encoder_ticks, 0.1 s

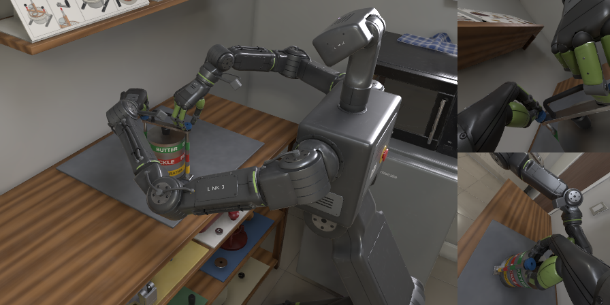R joints 86 31 -74 99 82 -66 -7, 505 -15 220, 16 -5 -99, 32 95 1, 26, tips 14 27 124, 24 68 125, 6 70 125, -10 40 63, -21 39 57. L joints 64 21 -45 67 94 -48 -41, 655 15 225, 28 -51 -81, -40 71 -58, 0, tips 15 -47 122, 25 -50 126, 6 -51 126, -10 -41 62, -21 -40 56. Torso joints 441. Base. Camera -190 975 933, 40 -73 -56, -86 -51 5
3026,2396,1204,3170,2985,1297,1973,26,14,27,124,24,68,125,6,70,125,-10,40,63,-21,39,57,2779,2289,1533,2812,3120,1507,1576,0,15,-47,122,25,-50,126,6,-51,126,-10,-41,62,-21,-40,56,441,0,0,2048

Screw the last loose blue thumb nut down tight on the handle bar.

3028,2395,1203,3167,2987,1294,1965,29,15,24,124,24,68,125,6,69,125,-10,40,65,-21,39,59,2778,2287,1531,2807,3119,1506,1574,0,16,-48,122,23,-45,124,6,-45,124,-10,-41,61,-21,-40,56,441,0,0,2048
